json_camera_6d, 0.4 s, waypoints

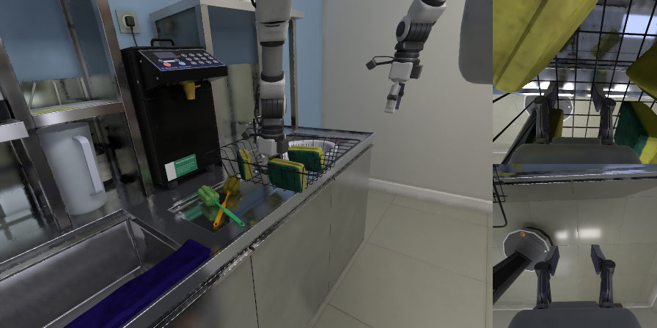R 464 -181 811, -1 90 44, 65 -33 69, 56. L 79 40 785, 4 91 42, 65 -34 68, 57. Camera 610, -9 -93 -35
{"right": {"position": [0.464, -0.181, 0.811], "rotation": [-0.761, -0.294, 0.579, 0.649, -0.328, 0.687], "gripper": 0.056}, "left": {"position": [0.079, 0.040, 0.785], "rotation": [-0.761, -0.242, 0.602, 0.647, -0.340, 0.682], "gripper": 0.057}}

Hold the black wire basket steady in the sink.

{"right": {"position": [0.463, -0.181, 0.811], "rotation": [-0.761, -0.293, 0.579, 0.649, -0.329, 0.686], "gripper": 0.056}, "left": {"position": [-0.054, 0.079, 0.717], "rotation": [-0.764, -0.240, 0.599, 0.645, -0.335, 0.687], "gripper": 0.048}}
